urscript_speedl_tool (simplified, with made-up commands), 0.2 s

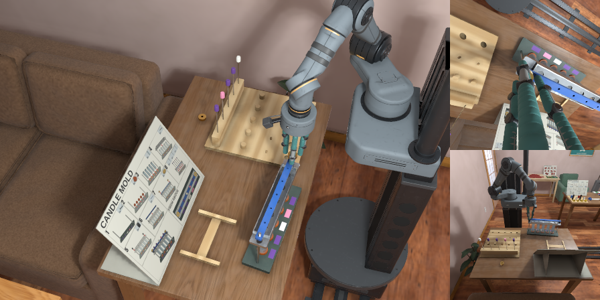R 199 1298 1022, 0 100 0, 77 0 -64, 37. Base. Camera 1498, -1 78 62, 100 1 0

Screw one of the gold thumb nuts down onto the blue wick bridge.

speedl(in_tool([0.000, 0.000, 0.002, -0.01, 0.00, -0.60]), a=5)
rq_move(170)
set_base([0.000, 0.000, 0.00])
